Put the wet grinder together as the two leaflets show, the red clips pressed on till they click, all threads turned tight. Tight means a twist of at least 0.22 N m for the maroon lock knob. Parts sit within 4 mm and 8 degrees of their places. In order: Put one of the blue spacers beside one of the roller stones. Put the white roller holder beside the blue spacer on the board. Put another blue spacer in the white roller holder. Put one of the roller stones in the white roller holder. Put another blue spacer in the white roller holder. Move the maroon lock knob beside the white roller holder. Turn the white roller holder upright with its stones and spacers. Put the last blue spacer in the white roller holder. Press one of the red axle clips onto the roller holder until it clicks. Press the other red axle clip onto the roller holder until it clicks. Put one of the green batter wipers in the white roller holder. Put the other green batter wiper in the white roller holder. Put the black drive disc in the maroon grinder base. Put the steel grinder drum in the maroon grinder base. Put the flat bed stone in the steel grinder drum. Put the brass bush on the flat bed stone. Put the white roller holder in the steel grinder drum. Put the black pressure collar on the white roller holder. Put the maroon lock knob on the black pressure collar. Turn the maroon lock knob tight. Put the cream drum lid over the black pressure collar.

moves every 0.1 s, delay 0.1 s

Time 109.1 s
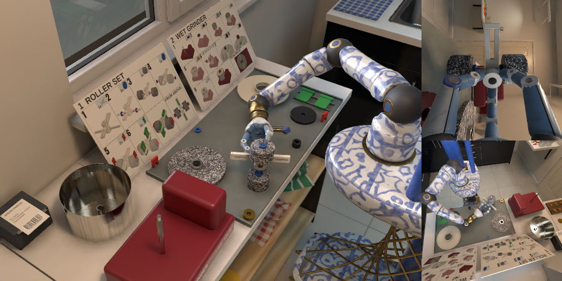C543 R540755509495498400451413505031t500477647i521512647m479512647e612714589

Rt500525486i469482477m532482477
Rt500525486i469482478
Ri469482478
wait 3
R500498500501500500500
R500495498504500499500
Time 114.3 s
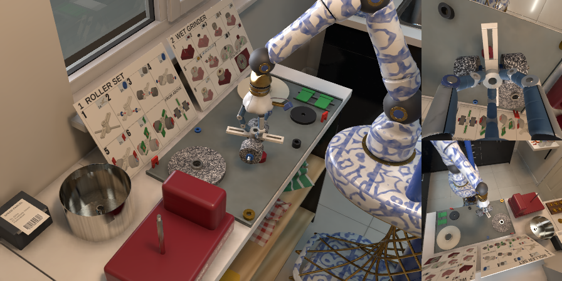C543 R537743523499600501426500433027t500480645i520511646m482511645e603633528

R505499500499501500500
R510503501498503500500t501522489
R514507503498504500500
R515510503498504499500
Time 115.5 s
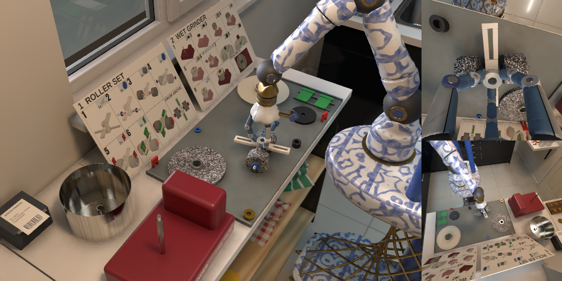C543 R543754524500600497422498438027t500479645i520511646m481511645e601635530

R500497500
R500498500
R500500501t501522488i465482473
R500501501
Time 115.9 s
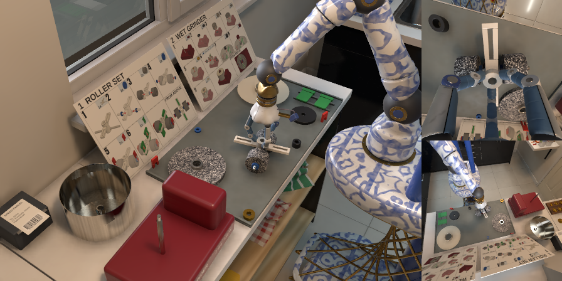C543 R543755524500600497422498438027t500479645i520511646m481511645e601635531

R500501500
R500501500
R499502500
R500497500
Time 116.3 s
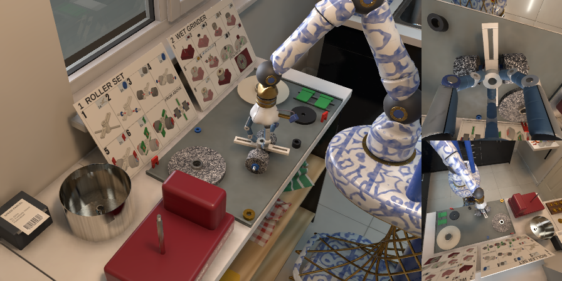C543 R543755524500600497422498438027t500479645i520511646m481511645e600635531

hold
hold
hold
hold
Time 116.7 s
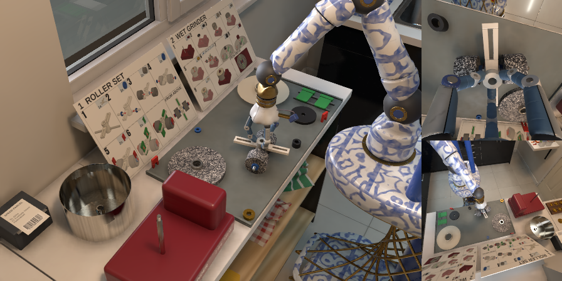C543 R543755524500600497422498438027t500479645i520511646m481511645e600635531

hold
R500500500t501514494i475487485m522490489
Rt500503499i493497498m506497498
Rt500499500i501500500m499500500
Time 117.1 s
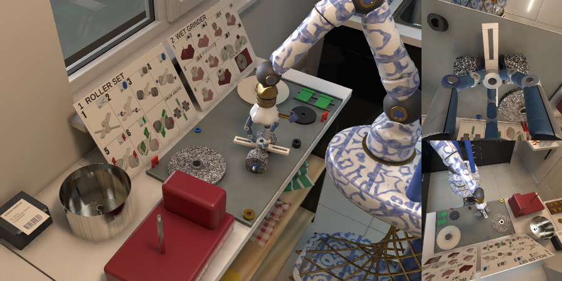C543 R543755524500600497422498438028t500479645i520511646m481511646e600635531

Rt500499500i501501500m499500500
Rt500499499i501501499m499501499
Rt500498499i501501499m498501499
Rt500494500i503503500m495503500
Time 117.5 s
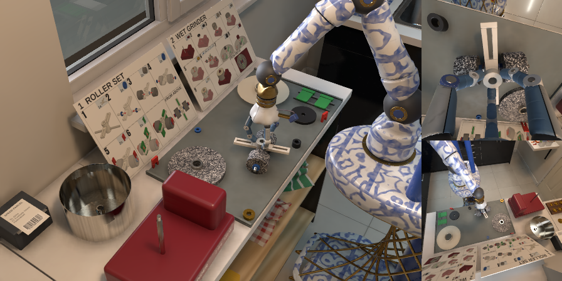C543 R543755524500600497422498438033t500476645i523513646m479512645e600635531

Rt500493501i504503500
Rm496502501
Rt500497501
hold
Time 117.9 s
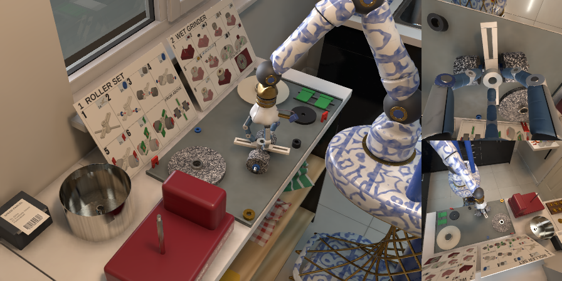C543 R543755524500600497422498438044t500470646i526515646m474515646e600635531

hold
Rm499501500
hold
hold
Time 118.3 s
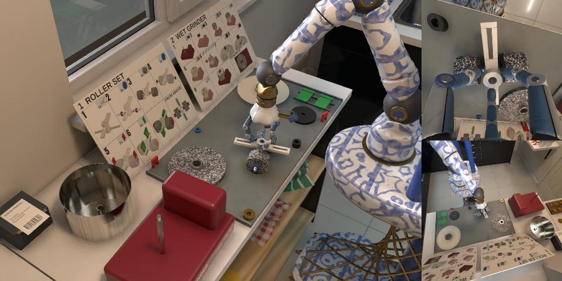C543 R543755524500600497422498438045t500469646i527516646m474515646e600635531

hold
R500493500
R500487500
R501484500
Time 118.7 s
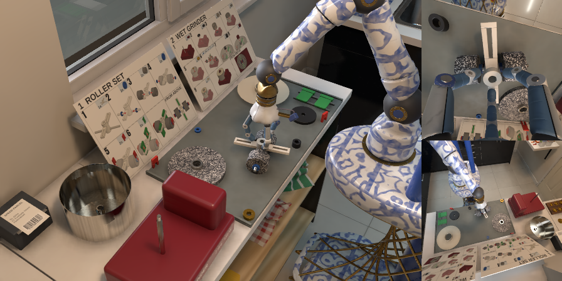C543 R543753524500600497422498438046t500469646i527516646m473516646e602634530

R500486500
R500492500
hold
hold
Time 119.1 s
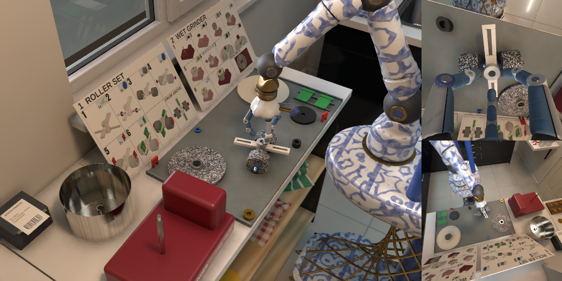C543 R543749524500600497422498438046t500469646i527516646m473516646e604633529

hold
R500499500
Rt500497501i502501501m498501501
Rt500485504i513507504m487507504
Rt500468504i528516504m472516504
Rt500460501i534520501m463522500
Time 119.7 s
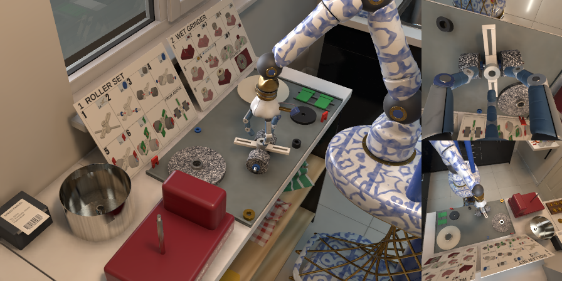C543 R543749524500600497422498438074t500454650i539522650m461522650e604633529

Rt500467497i532519496m468519496
Rt500480497i520512496
Rt500488497
Rt500494498
